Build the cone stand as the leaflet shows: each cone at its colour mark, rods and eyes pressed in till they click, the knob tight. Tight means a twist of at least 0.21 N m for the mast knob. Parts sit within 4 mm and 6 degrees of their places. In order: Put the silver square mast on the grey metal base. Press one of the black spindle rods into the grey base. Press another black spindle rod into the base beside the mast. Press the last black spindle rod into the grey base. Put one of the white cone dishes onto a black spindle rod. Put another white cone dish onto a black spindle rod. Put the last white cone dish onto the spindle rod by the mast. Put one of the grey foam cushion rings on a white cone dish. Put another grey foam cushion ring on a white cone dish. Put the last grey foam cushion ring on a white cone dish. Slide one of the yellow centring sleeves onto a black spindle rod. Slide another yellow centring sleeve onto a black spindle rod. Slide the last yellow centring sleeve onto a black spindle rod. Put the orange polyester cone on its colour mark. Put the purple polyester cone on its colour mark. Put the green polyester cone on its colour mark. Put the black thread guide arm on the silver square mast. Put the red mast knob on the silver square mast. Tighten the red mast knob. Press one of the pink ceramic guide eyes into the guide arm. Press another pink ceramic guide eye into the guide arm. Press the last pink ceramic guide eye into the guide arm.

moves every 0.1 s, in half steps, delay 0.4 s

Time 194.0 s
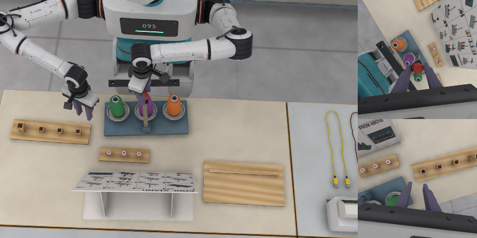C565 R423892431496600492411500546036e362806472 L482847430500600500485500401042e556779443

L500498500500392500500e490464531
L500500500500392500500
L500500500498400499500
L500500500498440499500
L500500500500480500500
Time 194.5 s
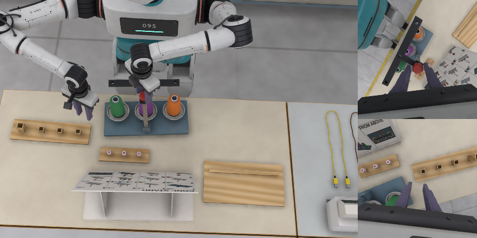C565 R423892431496600492411500546036e362806472 L482847430500600501579500438042e554769449

hold
L500500500500500500460
L500498500500502500460
L500498500500502500460
hold
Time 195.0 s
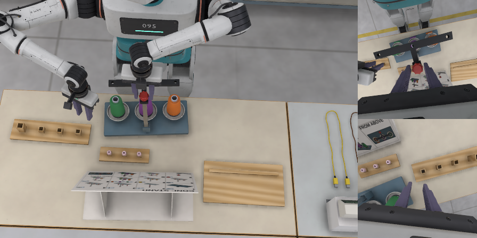C565 R423892431496600492411500546036e362806472 L482847430500600500600500493042e552765453

L500500500500500500490
L500500500500500500490
L500502500500506500490
L500502500500542500500
L500502500500578500500
L500502500500594500500e514526478
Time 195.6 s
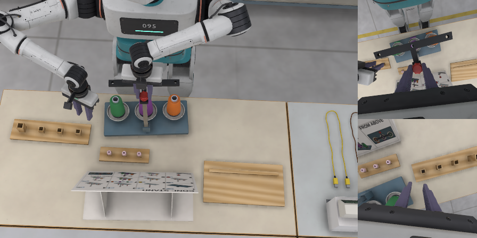C565 R423892431496600492411500546036e362806472 L482847430500600500600500492030e552765453

L500502500500598503500
L498502499500598503500
L497502500502596501500
L497502500502596501500e508528481
L499502502503596503500
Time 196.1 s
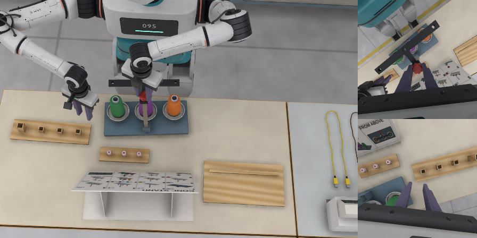C565 R423892431496600492411500546036e362806472 L483847430501600500578499437030e555771448

L499502502503596503500
L499502502503596500500
L499502502503596500500e503526484
L500502503503598500500
L500502503503598500500
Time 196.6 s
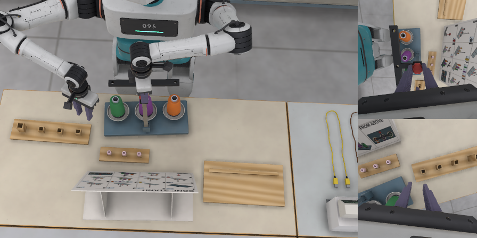C565 R423892431496600492411500546036e362806472 L482847430500600499496499400030e557779442

L500502503503590500500
L500502503503554500500
L500502503502518501500
hold
hold
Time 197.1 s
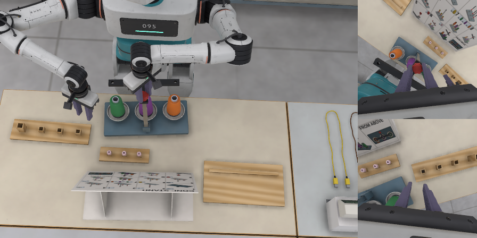C565 R423892431496600492411500546036e362806472 L482847430500600499423500437030e557785439

L499502502503520500500
L499502502503542500500e498506496
L500502503502550501500
L500502503500550500500
L499502502500550500500
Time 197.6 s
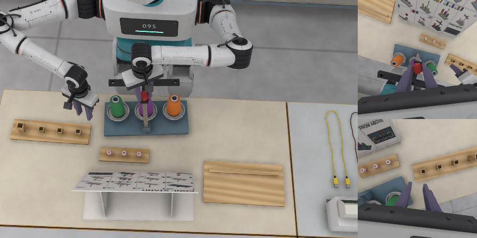C565 R423892431496600492411500546036e362806472 L483847430500600499409500459030e557788437

L499502502502550501500
L499502502502550501500
L499502502502550501500
L499502502502550501500
L497502503502550501500
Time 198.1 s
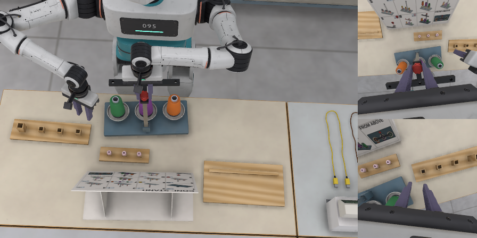C565 R423892431496600492411500546036e362806472 L483847430500600499400500501030e557790436

L497502503502550501500e500508497
L499502502502548501500
L500500500500494500500
hold
hold
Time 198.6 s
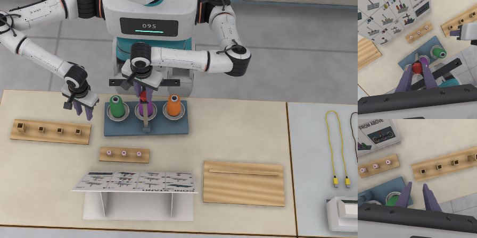C565 R423892431496600492411500546036e362806472 L483847430501600499414501551030e556793435

hold
hold
L502500501500508500500
L502500501500518500500
L500500500500522500500
L499500502500524500500
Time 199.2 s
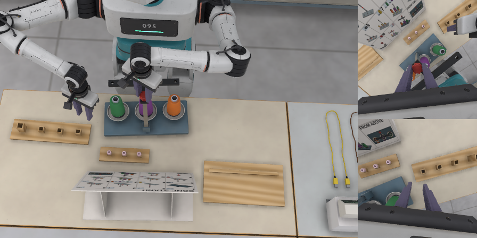C565 R423892431496600492411500546036e362806472 L482847430501600499416501554030e556793435

L499500502500518500500
L500500503
hold
hold
hold
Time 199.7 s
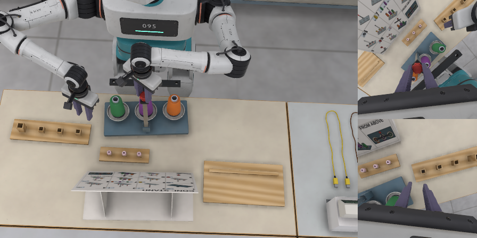C565 R423892431496600492411500546036e362806472 L482847429500600499424501565030e556794434

L500500503500504500515
L500500503500504500512
hold
hold
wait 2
R510502488501502498500 L500490500
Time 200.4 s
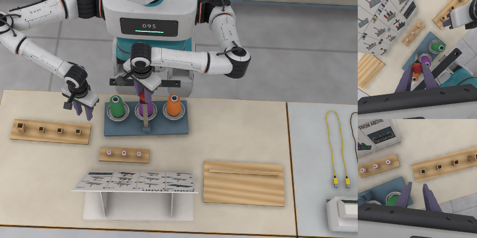C565 R423892431496600492411500546036e362806472 L482847430500600499426501567045e556795434

R528506466505508497500 L500472500e496480507
R548512446510514495500 L511462493500492500500e509460518
R564518434511516493500 L529462488499480502500e527462520
R574522431508518494500 L551474480497472503494e550482516
R580526434503520497500 L573494470497468503500e569502514
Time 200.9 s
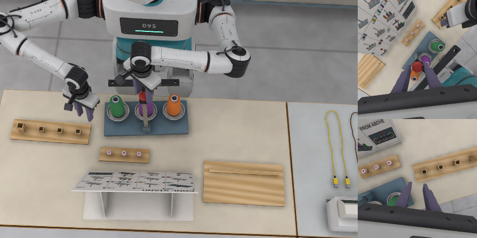C565 R426892428497600494413500549036e365805468 L482844430500600499426501568042e556793435

R584532438498522499500 L582516465497466503500e578514516
R583536442497522500500 L584536466496466502500
R575532448497518500500 L580548468497468500500
R565526458498516499500 L576556470497468500500
R542518472498512499500 L573558470497468500500
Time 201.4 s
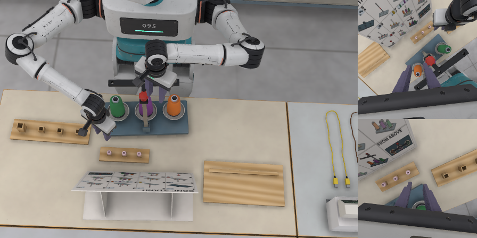C565 R444898411500600501422499562036e381807451 L495840424499600497413500549036e566788439

R516508487 L573558470497468500500
L566554472497470500500
L553542477496476499500
L534528487497486500500
L515512494
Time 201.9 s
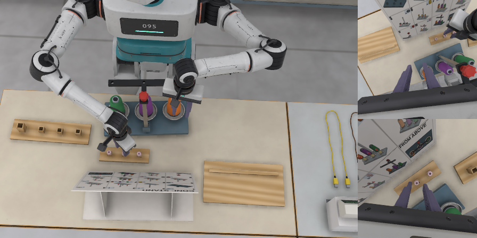C565 R461906400500600501432499573036e402813439 L519856414499600493401500516036e590799445

L503502500498498499500
hold
hold
R502518501
R503534503
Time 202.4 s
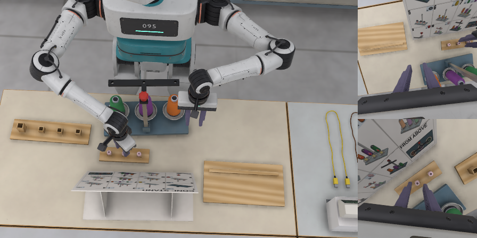C565 R461905400500600500432500573036e401813439 L527862411500600491400500503036e596803448

R502538501
R501532498
R500528500
R502522501
R500512500
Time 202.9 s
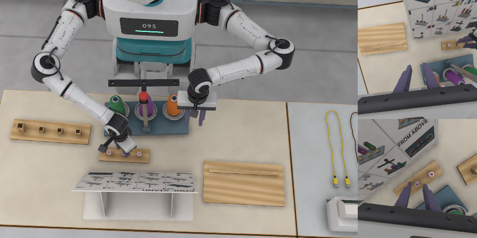C565 R461911400500600501432500573036e402816438 L527862411500600491400500503036e596803448

hold
hold
R500500500500500500477
hold
hold
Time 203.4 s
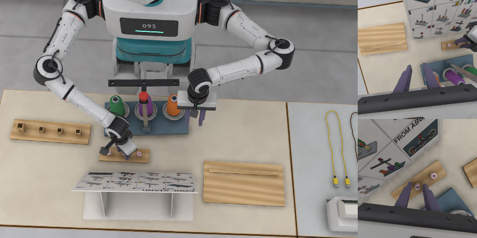C565 R461916400500600500432500573036e403819438 L527862411500600491400500503036e596803448

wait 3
R500500500500500500493
hold
hold
R500480500500500500504
R500458500e495472503
R500436503e492456506
R500420506
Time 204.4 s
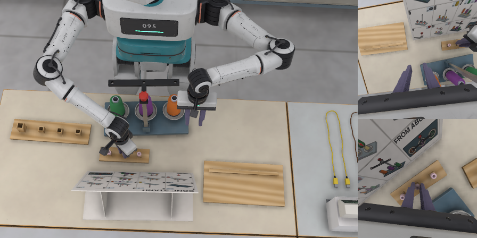C565 R461916400500600500432500573016e403819438 L527862411500600491400500503036e596803448

R498410512500500500500
R496404520
R498406533
R499410544
R504412551
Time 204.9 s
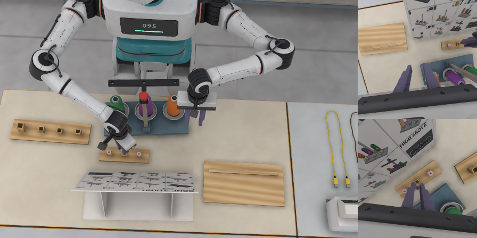C565 R461900401500600500432500573016e400808440 L527862411500600491400500503036e596803448

R509414555
R510418556e495450525
R513418556
R520418557
R523418556
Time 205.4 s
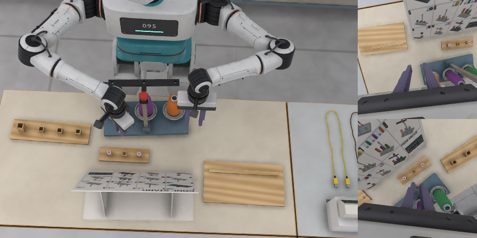C565 R461874412500600499432501573016e394795447 L527862411500600491400500503036e596803448

R526422559
R532428561
R544440563e532454514
R554454564e542456512
R554482557
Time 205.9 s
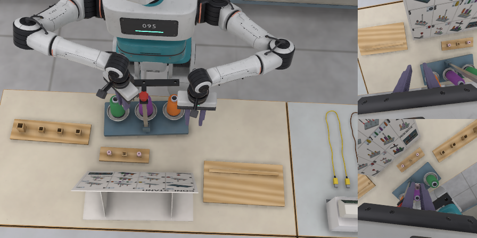C565 R466851428500600499432501573016e395782453 L527862411500600491400500503036e596803448

R549510544
R532528524
R513534509
R504522501
hold
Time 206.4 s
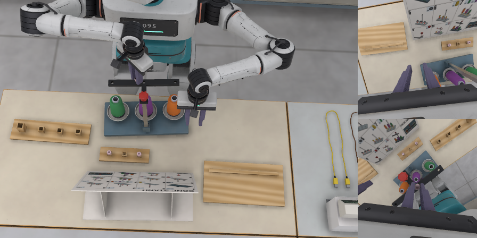C565 R479840445499600500432500573016e406773455 L527862411500600491400500503036e596803448

hold
R498508499
R497516497
R497516497
R498516499
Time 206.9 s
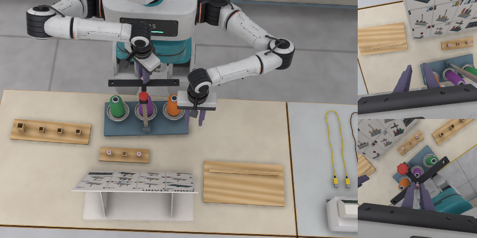C565 R482845447500600500432500573016e407774453 L527862411500600491400500503036e596803448

R500514500
R502512501
R500512500
R500512500
hold
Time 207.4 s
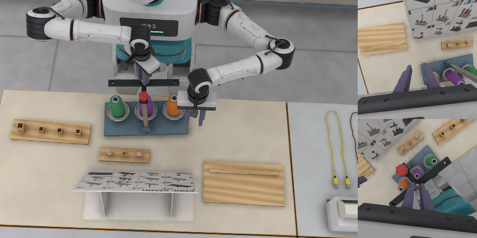C565 R482849447500600500432500573016e407776452 L527862411500600491400500503036e596803448

hold
hold
R498502499
R498498499
hold
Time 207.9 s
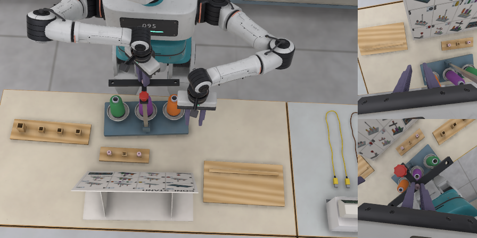C565 R482851447500600500432500573016e407776452 L527862411500600491400500503036e596803448

R500498500
hold
hold
R502498501500500500515
R502498501500500500514
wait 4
R498490499 L496504499502494501500
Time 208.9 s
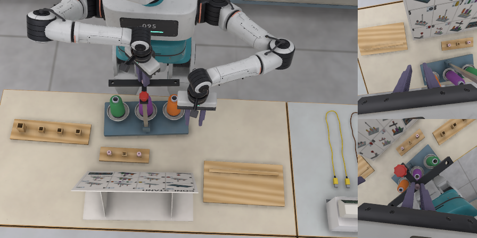C565 R482851447500600500432500573016e407776452 L527862411500600491400500503036e596803448

R496474499e498486512 L487510497502486501500
R478466495499500502500 L478518495501476498500
R449470489496500505500 L472522492501468498500e470494480
R422482481496500505500 L467524490502466501500e470498480
R404492477496498505500 L467524493502466501500e470502480
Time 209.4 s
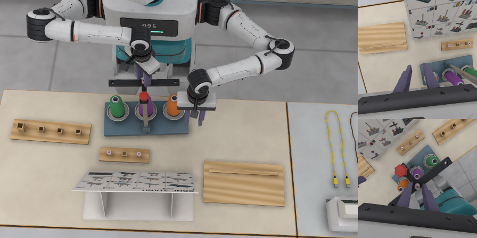C565 R481848446500600500432500573030e407775453 L526863411500600492400500498036e594803447

R400506476496498505500 L467526493502464501500e466502479
R400518476498500506500 L467526493500464500500
R403534475498500506506 L468526491500466500500
R410548476 L468526491502464501500
R417562480497500503500e443544530 L468526494500464503500
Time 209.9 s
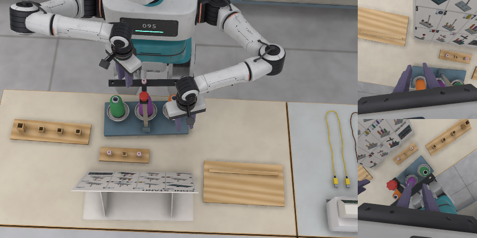C565 R463843442497600496431501573030e393776458 L518869409502600494405500469036e587803443

R425570481 L468526494500466503500
R435576481 L467526493502466501500
R440582481 L467526493502464501500
R448578484 L467528493500464503500
R459564489 L470526493500466503500
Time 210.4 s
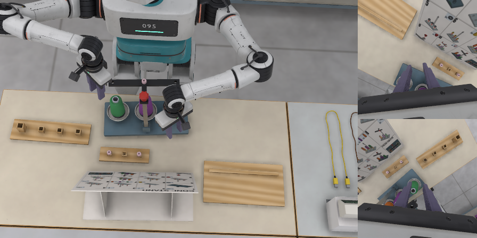C565 R436858435495600494431501572036e370791469 L508877407504600496423500436036e576805436

R474542494e488518511 L470526493500466503500
R490518497 L467526493500464500500
R498502499499500502500 L467526493500464500500
L468528494500466503500
L468528494500466503500
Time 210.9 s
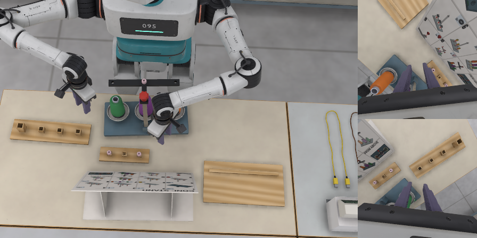C565 R423877431494600494431500572036e362802473 L499885405503600499450500414036e567809433

L467528493499464502500
L467528493499464502500
L468528494500466503500
L468528494500466503500
L468528494499466502500
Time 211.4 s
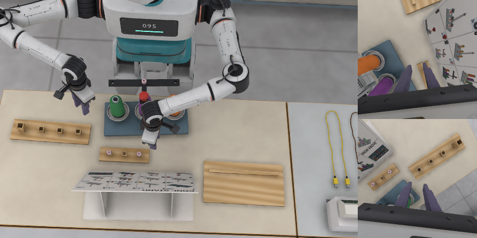C565 R423877431494600494431500572036e363802473 L490893403503600500482501402036e557813430

L470528493499464502500
L470530493499464502500
L471526494499468502500
L475520495499476502500
L485512496499484502500
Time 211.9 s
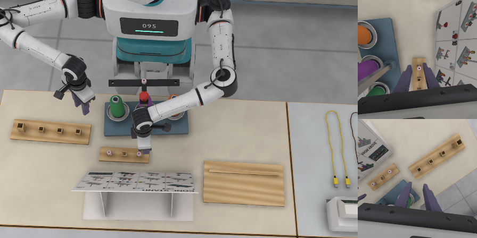C565 R423877431494600494431500572036e363802473 L481901401501600501517501401036e548818429

L494506498
hold
hold
hold
L499516502e497500500
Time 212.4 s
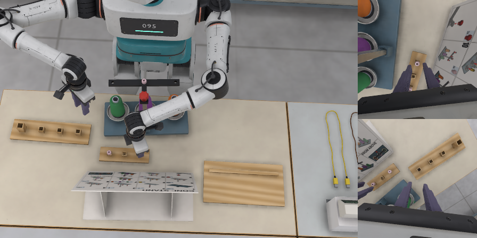C565 R423877431494600494431500572036e363802473 L476906400500600501536500407036e543822429

L500532503
L500536503
L500532500
L500526500
L500522500
L500512500
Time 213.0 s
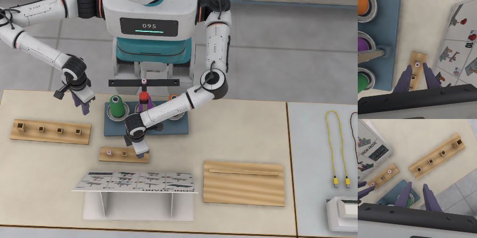C565 R423877431494600494431500572036e363802473 L476910400500600500536500407036e542824429

hold
L500500500
L500500500500500500477
hold
hold
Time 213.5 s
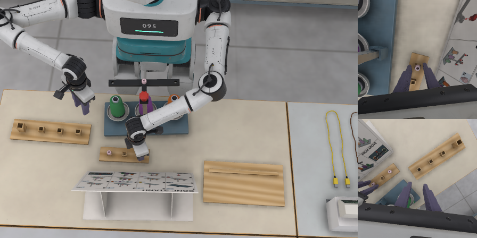C565 R423877431494600494431500573036e363802473 L476916400500600501536500407036e541826429

hold
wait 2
L500500500500500500493
hold
L500500500500500500504
hold
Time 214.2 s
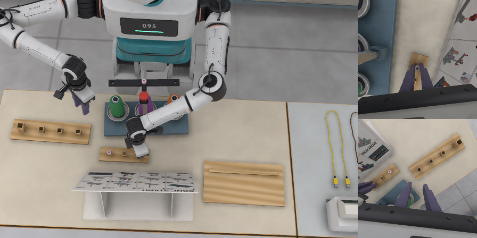C565 R423877431494600494431500572036e363802473 L476916400500600500536500407017e541826429

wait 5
L500500497
hold
hold
hold
L500480500
L503458500500502500500
L514436502500508500500
L526420504500516500500
L535410506500520500500
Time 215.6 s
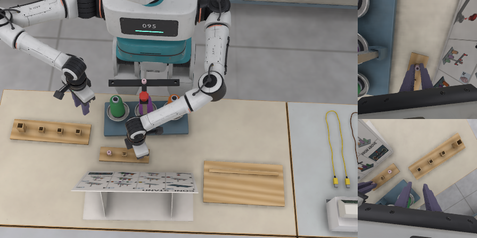C565 R423877431494600494431500572036e363802473 L476915400500600501536501407017e541826429

L538406511501522498500
L540406518501522498500
L542406522501522498500
L541408529503522500500
L537410537503522500500
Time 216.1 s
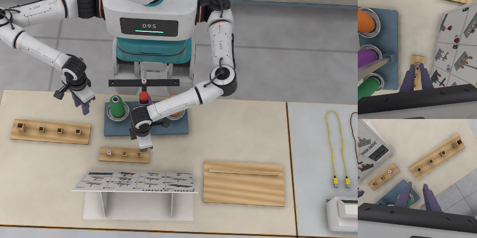C565 R423877431494600494431500572036e362802473 L482895401500600499524499403017e550816429

L535414545501522498500
L533416551501522498500
L532418558501522498500e535456524
L531422563501522498500e533458526
L530428570503522500500e531466526
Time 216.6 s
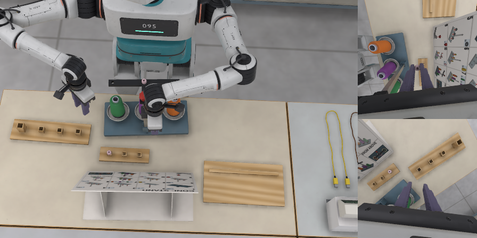C565 R423877431494600494431500572036e362802473 L494866410499600499500499400017e566800434

L532434574504520498500
L532442580503522497500
L533454585501522498500
L532480580503522500500
L529506564503520500500
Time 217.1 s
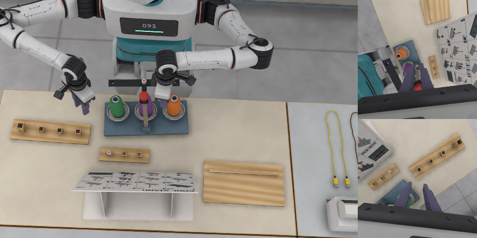C565 R423877431494600494431500573036e362802473 L502847427499600499481499402017e574791440

L517526538503514500500
L504536517503508500500e508512499
L500524506
hold
L500500500
